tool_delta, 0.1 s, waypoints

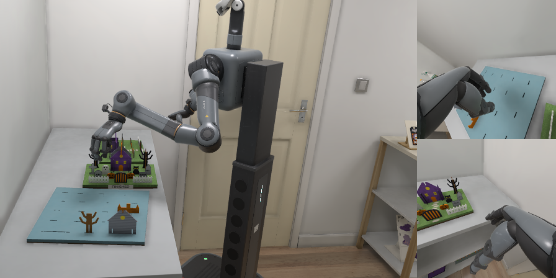R -139 687 2140, -19 85 -50, -86 11 50, 96, tips 17 -13 122, 29 106 123, 6 107 125, -18 107 121. L -348 583 1449, -2 100 -3, 43 4 90, 21, tips 17 -28 124, 25 -66 125, 6 -65 125, -13 -40 67. Base. Camera 764, 3 32 95, 100 -9 0

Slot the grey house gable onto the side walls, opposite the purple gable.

R501500500500499500500t500500500 L425436502500498478501t500500500i500499500m500499500r500500500 B500500500
